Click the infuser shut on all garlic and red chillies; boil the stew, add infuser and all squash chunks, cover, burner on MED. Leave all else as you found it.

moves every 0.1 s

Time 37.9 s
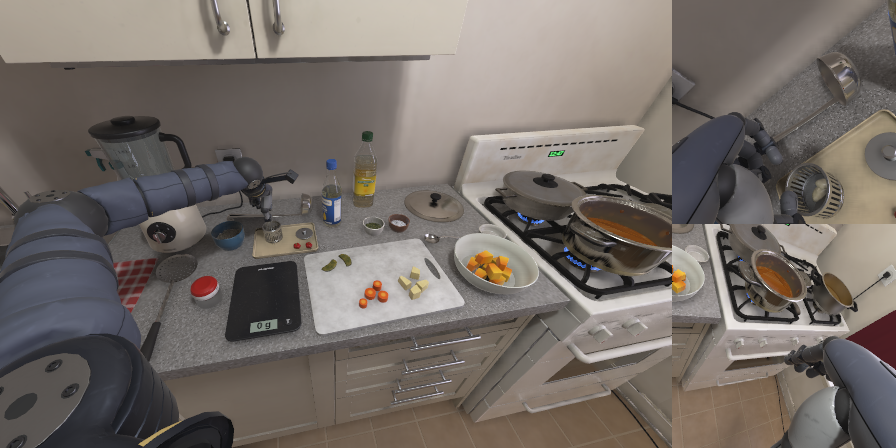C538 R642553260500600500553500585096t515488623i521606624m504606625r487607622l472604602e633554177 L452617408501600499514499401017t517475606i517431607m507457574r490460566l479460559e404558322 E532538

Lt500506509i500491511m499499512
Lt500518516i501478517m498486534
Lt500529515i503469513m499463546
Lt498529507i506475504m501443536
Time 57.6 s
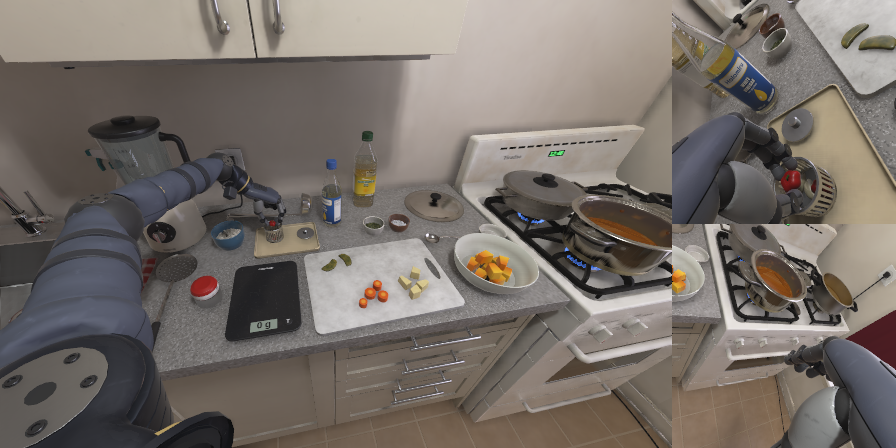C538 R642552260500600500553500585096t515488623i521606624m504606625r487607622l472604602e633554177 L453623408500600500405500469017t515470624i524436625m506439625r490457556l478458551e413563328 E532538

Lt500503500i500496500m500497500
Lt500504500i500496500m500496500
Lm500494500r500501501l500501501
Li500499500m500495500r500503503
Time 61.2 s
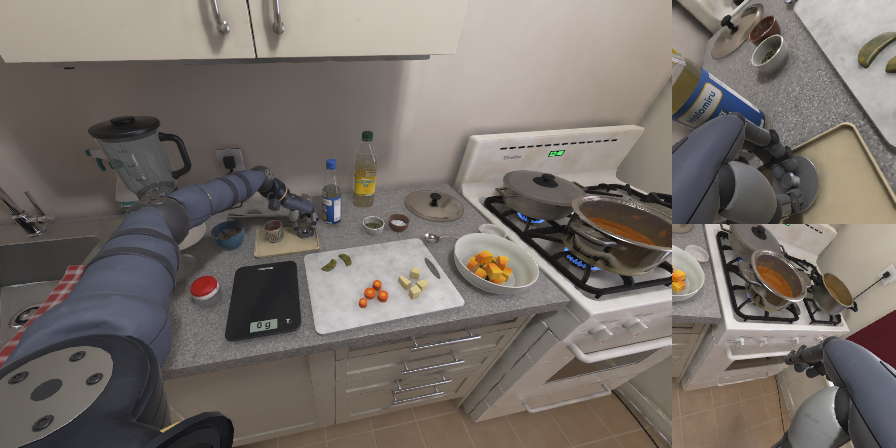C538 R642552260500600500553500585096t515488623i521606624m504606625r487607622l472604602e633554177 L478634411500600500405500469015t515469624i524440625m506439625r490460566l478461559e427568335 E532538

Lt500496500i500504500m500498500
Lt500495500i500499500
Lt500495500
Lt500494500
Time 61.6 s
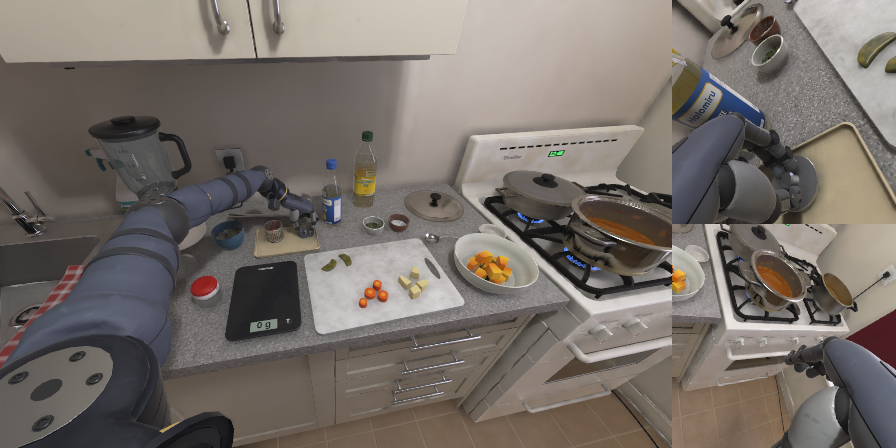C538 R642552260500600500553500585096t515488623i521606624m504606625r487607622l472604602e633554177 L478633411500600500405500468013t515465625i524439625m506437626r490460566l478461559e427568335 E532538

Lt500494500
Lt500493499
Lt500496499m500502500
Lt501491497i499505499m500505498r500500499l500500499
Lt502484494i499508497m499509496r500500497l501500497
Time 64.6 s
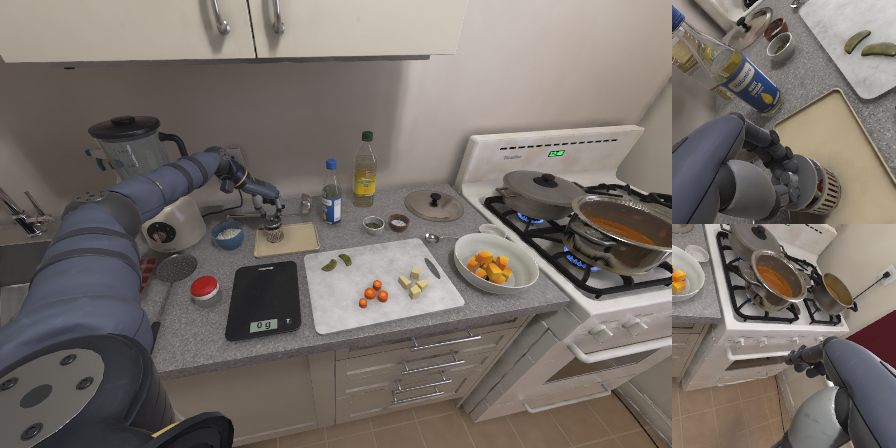C538 R642552260500600500553500585096t515488623i521606624m504606625r487607622l472604602e633554177 L452619408500600500405500468007t515461625i524440625m506438625r490458556l478458551e412562328 E532538

L500504498e499497500
L501507497
L500507498
L500506499
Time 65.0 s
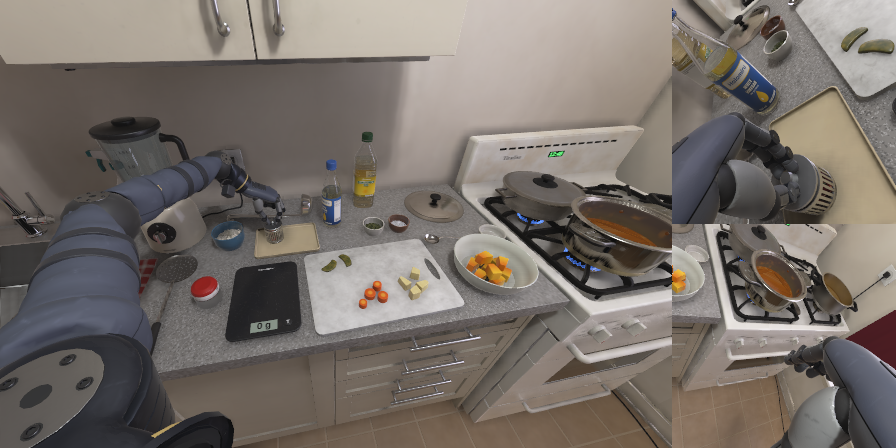C538 R642553260500600500553500585096t515488623i521606624m504606625r487607622l472604602e633554177 L453622408500600500405500468007t515461625i524440625m506438625r490458556l478458551e412562328 E532538

L500505500
L500506500
L500507499t500486495m500508497r500499500
L500510500t500484494i499507498
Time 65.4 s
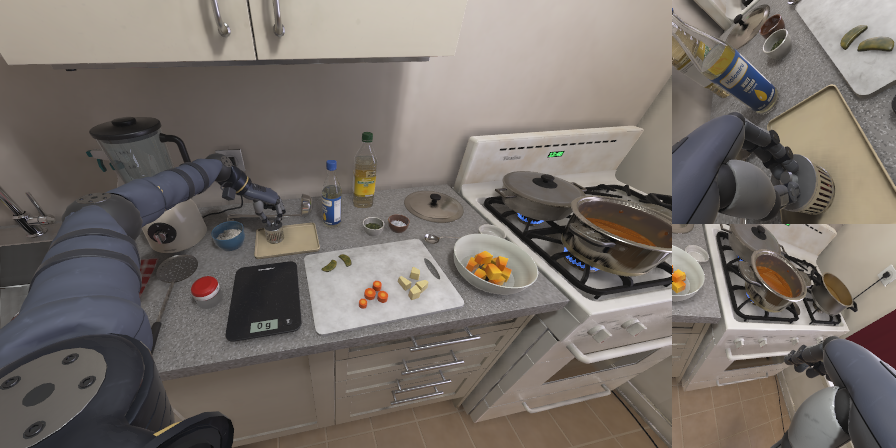C538 R642553260500600500553500585096t515488623i521606624m504606625r487607622l472604602e633554177 L453623408500600500405500468007t515461625i524440625m506438625r490458556l478458551e412562328 E532538

L499512500t501482493m500509496
L500514500i498508497m500510496
Lt502481492
hold
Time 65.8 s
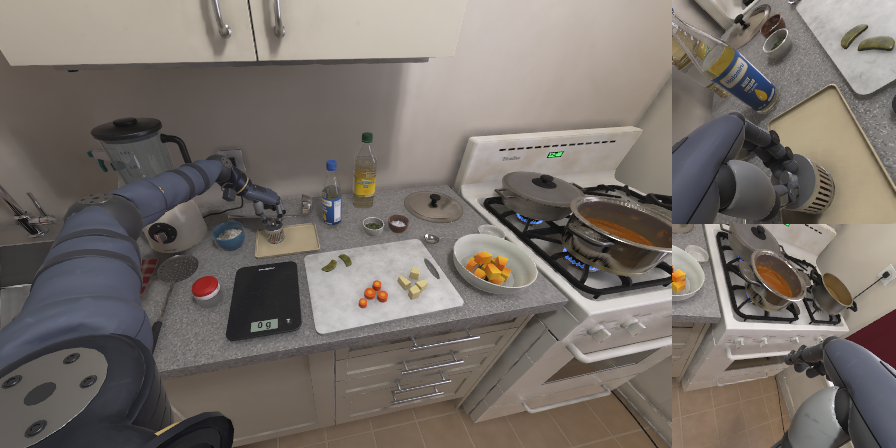C538 R642553260500600500553500585096t515488623i521606624m504606625r487607622l472604602e633554178 L453623409500600501405500468007t515461624i523441625m506438625r490457556l478458551e412563329 E532538

hold
L499509500
L499505500
L500500500
L500495500
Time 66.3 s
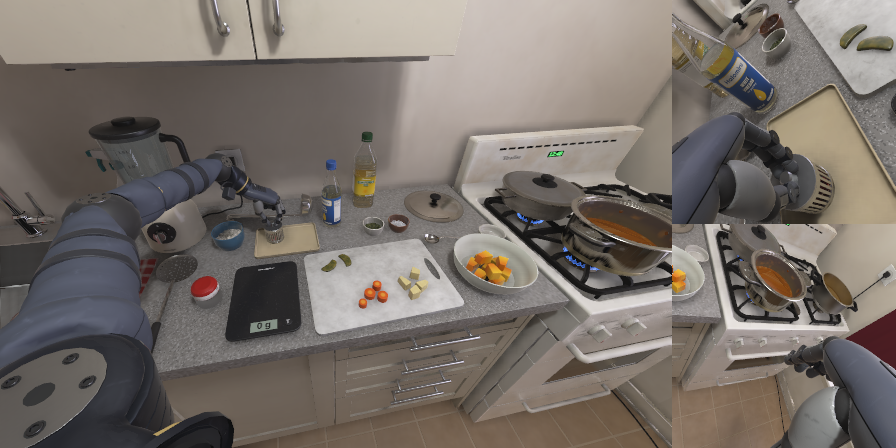C538 R642553260500600500553500585096t515488623i521606624m504606625r487607622l472604602e633554177 L452623407500600500405499468007t515461624i523441625m506438625r490457556l478458551e412562328 E532538

L500491500
L500485499t502484494i499506498m499508497
L500472498t502486496i499505499m500507498
L501459499
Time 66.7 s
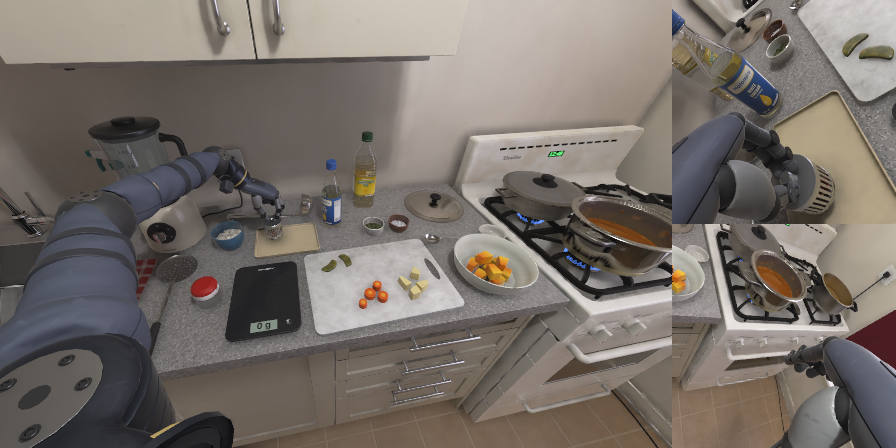C538 R642553260500600500553500585096t515488623i521606624m504606625r487607622l472604602e633554177 L452616407500600500405500468007t515461624i524440625m506437626r490457556l478458551e411560327 E532538

L507454495500499500500t501486495i499506498m500508497
L513456489500497500500t501484494i499508497m499509496
L520461483500493500500t502482493m499510496
L526467478500489500500i498508497
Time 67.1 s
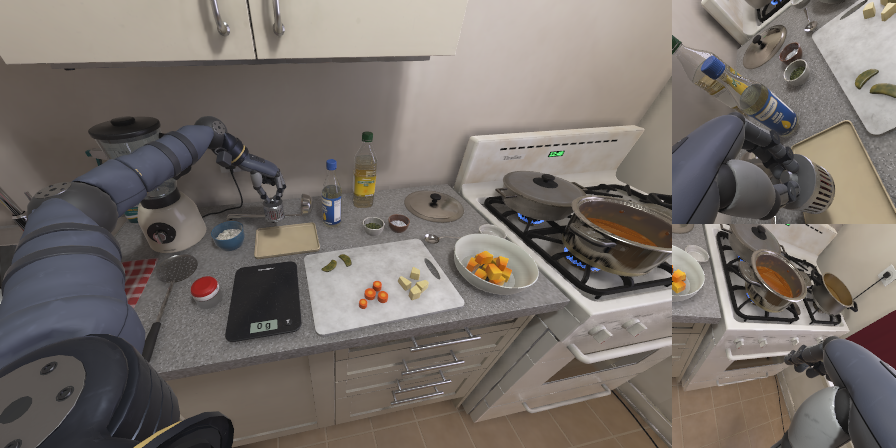C539 R642553260500600500553500585096t515488623i521606624m504606625r487607622l472604602e633554177 L458597403500600500407500463007t515460624i524441625m506437626r490457556l478458551e406555324 E532538

L529471475499487499500e487491488
L530472475499487499500
L530474475500488500500
L531474474500488500500
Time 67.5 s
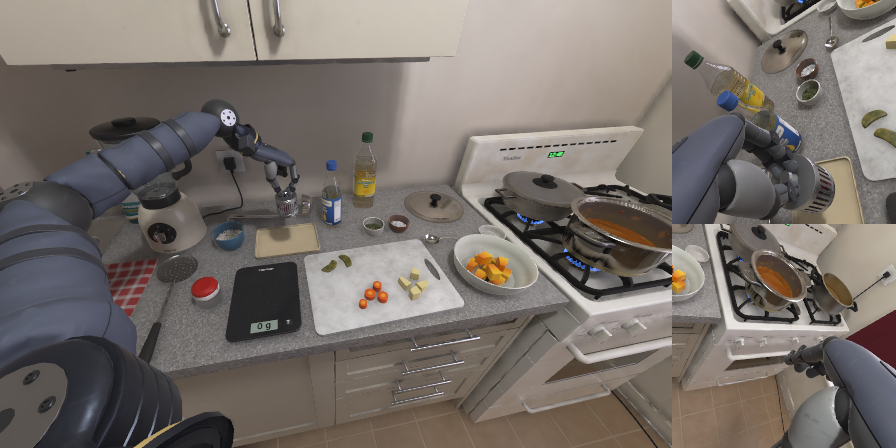C538 R642553260500600500553500585096t515488623i521606624m504606625r487607622l472604602e633554177 L471586392500600500416500446007t515460624i524440625m505438626r490457556l478458551e402553320 E532538

L531473474499488499500
L531474474499488499500
L530474474499488500500
L528475476500489500500e510488507
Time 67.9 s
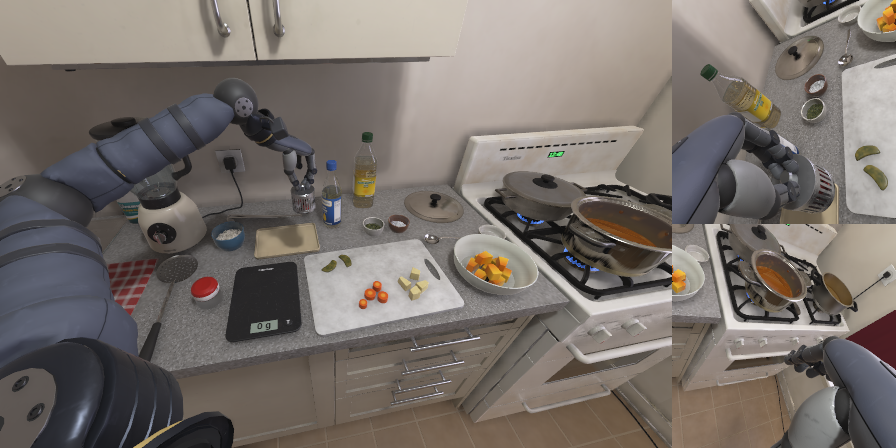C538 R642553260500600500553500585096t515488623i521606624m504606625r487607622l472604602e633554176 L484574380500600500427500432007t515460624i524440625m505438626r490457556l478458551e404550321 E532538

L518485486500493500500
L506495495
Lt501482492
hold
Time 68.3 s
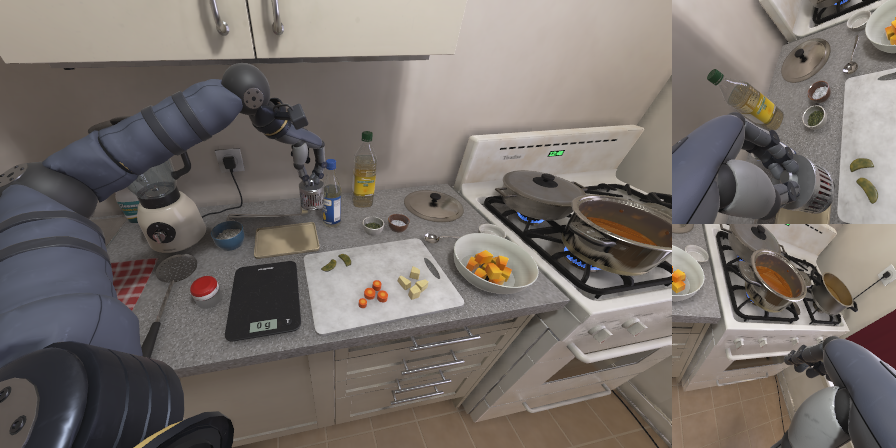C538 R642552260500600500553500585096t515488623i521606624m504606625r487607622l472604602e633554177 L489570377500600500431500427007t515460624i524440625m505438626r490457556l478458551e405547322 E532538

hold
hold
L501499499
hold
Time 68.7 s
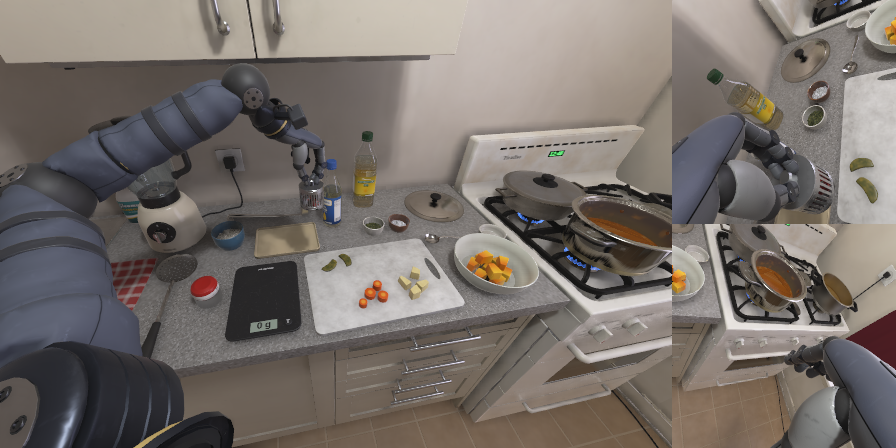C538 R642553260500600500553500585096t515488623i521606624m504606625r487607622l472604602e633554177 L489570377500600500431500427007t515460624i524441625m505438626r490457556l478458551e405547322 E532538

hold
hold
B500500497
B500500490
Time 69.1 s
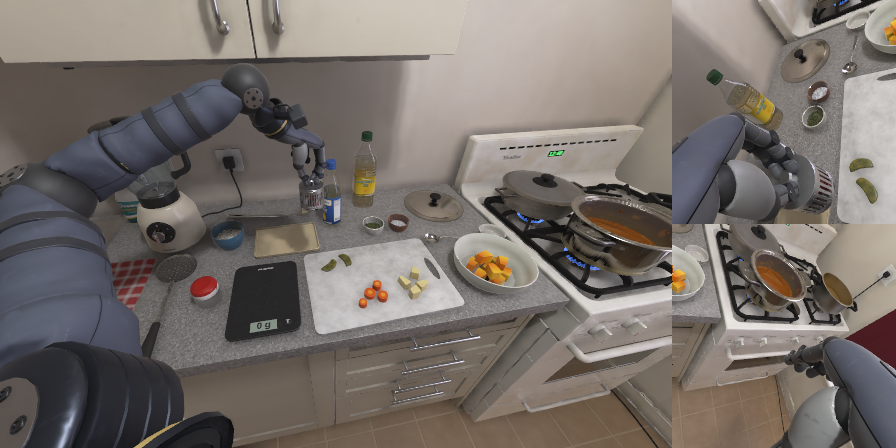C539 R642552260500600500553500585096t515488623i521606624m504606625r487607622l472604602e633554177 L489570377501600500431500427007t515460624i524441625m505438626r490457556l478458551e405547322 E532538

B501500479
L502499499 B501500468
R502500499 B500500459
R501500498 L502500499 B500500450
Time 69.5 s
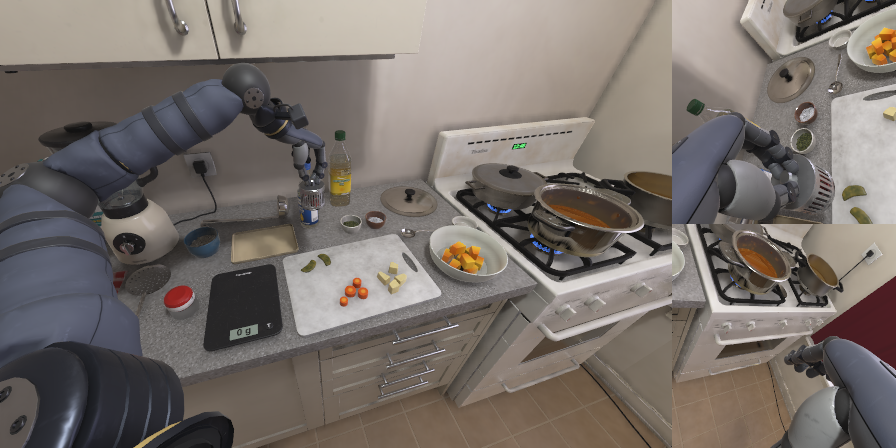C539 R642552260500600500553500585096t515488623i521606624m504606625r487607622l472604602e633554179 L489570377501600499431500427007t515460624i524441625m505438626r490457556l478458551e403547320 E532538

B500500442
R500500498 L501499499 B499500435
B499500430
B499500425
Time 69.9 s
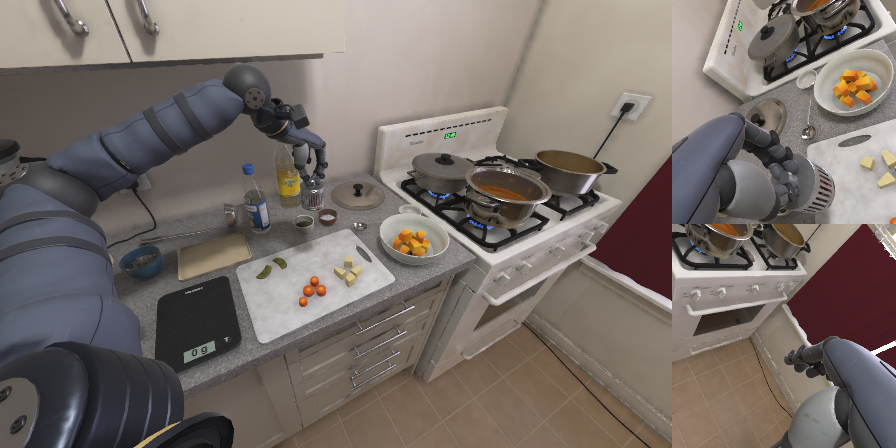C538 R642552260500600500553500585096t515488623i521606624m504606625r487607622l472604602e634554180 L489570377501600499431500427007t515460624i524441625m505438626r490457556l478458551e403547320 E532538

R501500499 B499500422
B499500421
B499500422
B499500424
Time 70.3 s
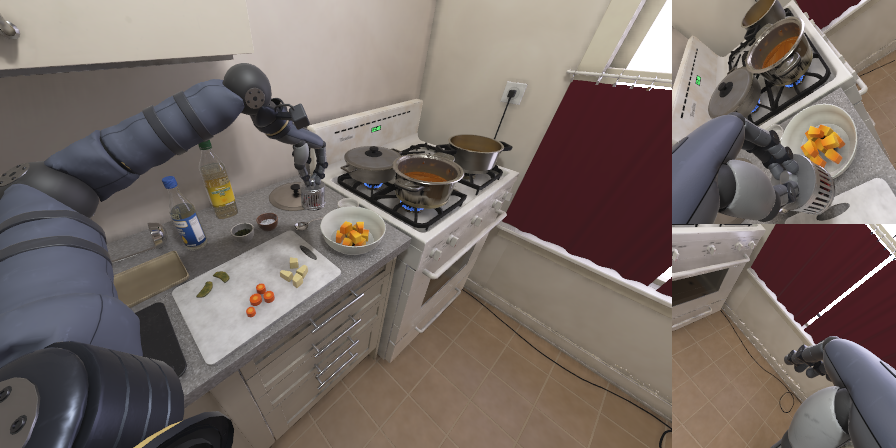C538 R642552260500600500553500585096t515488623i521606624m504606625r487607622l472604602e634554180 L489570377500600499431500427007t515460624i524441625m505438626r490457556l478458551e402547320 E532538

B499500427
B499499431
B499499438
Lt501482493m501510495 B498499445
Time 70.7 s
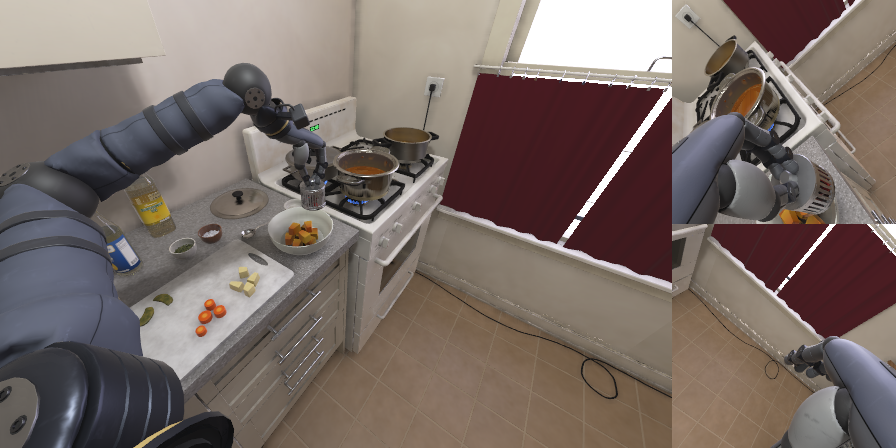C538 R642553260500600500553500585096t515488623i521606624m504606625r487607622l472604602e633554179 L489570377500600499431500427007t515460624i524441625m505438626r490457556l478458551e403547321 E532538

B498499454
B499499462
R499500501 B500499473
R499500502 L499500501 B499499484
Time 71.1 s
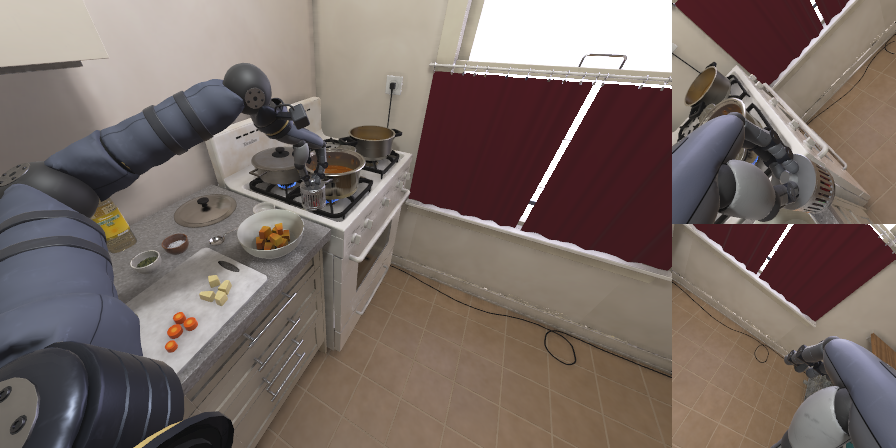C538 R642553260500600500553500585096t515488623i521606624m504606625r487607622l472604602e633554177 L489569377500600500431500427007t514461624i524441625m507437625r490457556l478458551e405547322 E532538

R499500503 L498500501 B500499495
L497500500 B504499499
B512499501
B521499503
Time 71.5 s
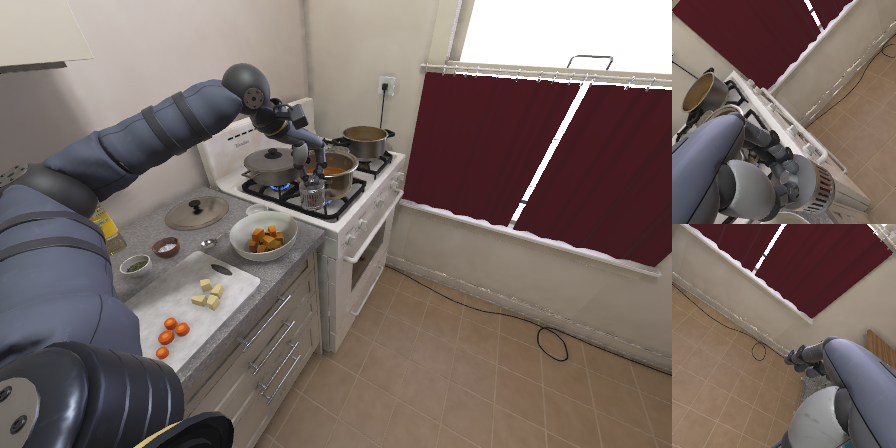C538 R642552260500600500553499585096t515488623i521606624m504606625r487607622l472604602e633554178 L489569377501600500431501427007t514461624i524441625m507437625r490457556l478458551e406547322 E532538

B530500508
B538500512
B545501511
B551501510
